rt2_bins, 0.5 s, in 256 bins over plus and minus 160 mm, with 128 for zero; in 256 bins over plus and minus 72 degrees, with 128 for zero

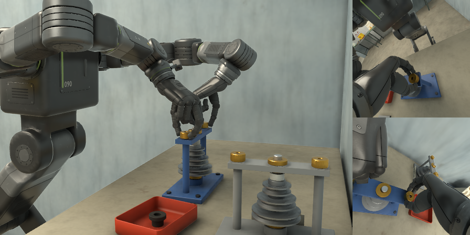R 461 -77 977, 0 0 -100, 97 -26 0, 26, tips 16 26 125, 24 67 125, 6 67 125, -10 43 56, -22 41 51. L 462 78 977, 0 0 -100, 96 29 0, 26, tips 14 -26 124, 25 -67 125, 7 -67 125, -10 -43 56, -22 -42 51. Base. Camera 781 -1010 1168, -34 93 -15, 94 35 -1

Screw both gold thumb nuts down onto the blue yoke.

0 127 128 128 128 128 220 166 128 125 128 128 130 128 128 131 128 128 128 131 128 128 130 128 128 128 128 128 220 167 128 130 128 128 124 128 128 126 128 128 129 131 128 129 131 128 128 128
